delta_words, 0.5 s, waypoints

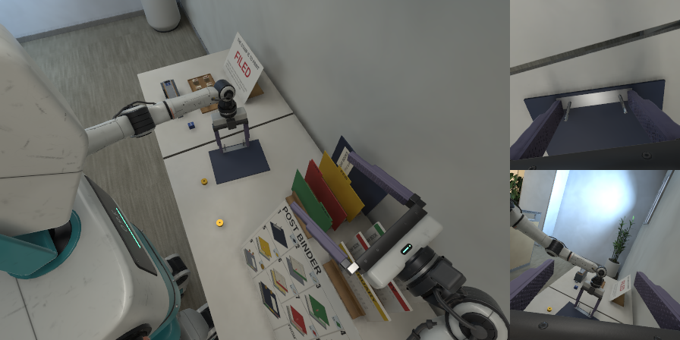R 122 402 211, -61 7 79, 77 -20 61, 128. L -96 866 637, 6 98 -20, 96 0 29, 102. Base. Camera 887, -1 86 51, 100 1 0

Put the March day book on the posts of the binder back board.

R right 90 down 40 away 20 tipnear 17 cw 4 tipright 1 close 54 L left 20 up 80 away 20 tipaway 0 B500500500
